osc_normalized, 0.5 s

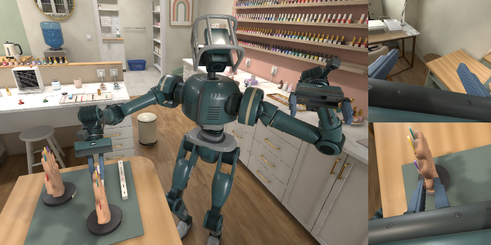R 623 -143 178, 40 44 -81, 74 -67 0, 16. L 378 423 444, 97 11 -23, 10 -99 -2, 110. Base. Camera 957 333 652, -79 -40 -46, -47 88 3

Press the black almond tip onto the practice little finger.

[0.000, 0.000, 0.000, 0.000, -0.003, -0.006, 0.38, 0.000, 0.000, 0.000, 0.000, 0.000, 0.000, -1.00, 0.000, 0.000, 0.000]
